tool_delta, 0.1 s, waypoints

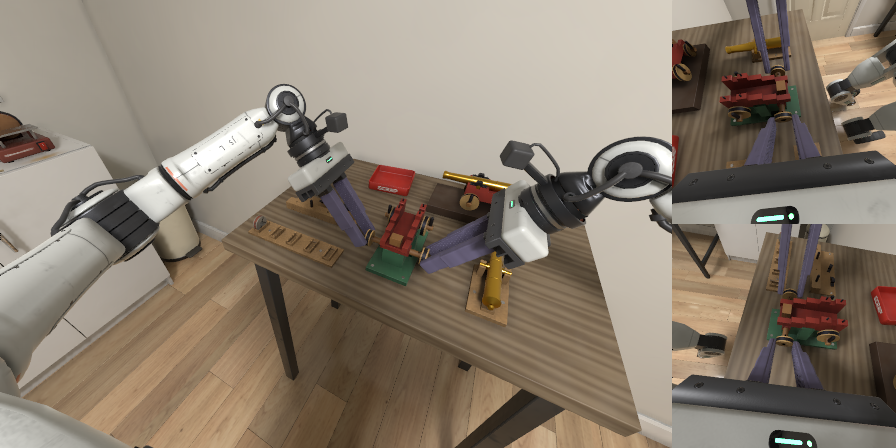R 168 335 321, -53 80 29, 48 0 88, 30. L 52 335 384, 53 80 -29, -48 -1 -88, 31. Base. Head 22 39. Camera 390, 0 63 78, 100 0 0

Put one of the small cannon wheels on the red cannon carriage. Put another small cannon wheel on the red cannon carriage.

R503499502499501500470 L502500502500501501469 B500500500 E505500
